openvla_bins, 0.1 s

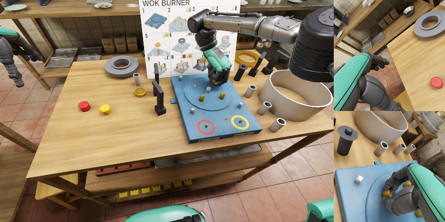R 193 -123 578, -3 63 78, 80 48 -37, 10, tips 15 34 124, 23 59 125, 6 58 125, -10 43 56, -22 42 51. L -380 -116 393, -2 63 78, 18 77 -61, 96, tips 15 12 123, 21 -106 124, 4 -106 125, -13 -107 122, -28 -104 102. Base. Head -10 42. Camera 422, 3 -63 -78

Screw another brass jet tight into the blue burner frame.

128 128 128 128 128 127 0 128 127 128 128 129 128 128 128 128 128 128 128 128 128 128 128 128 128 128 128 128 255 128 128 128 128 128 128 128 128 128 128 128 128 128 128 128 128 128 128 128 128
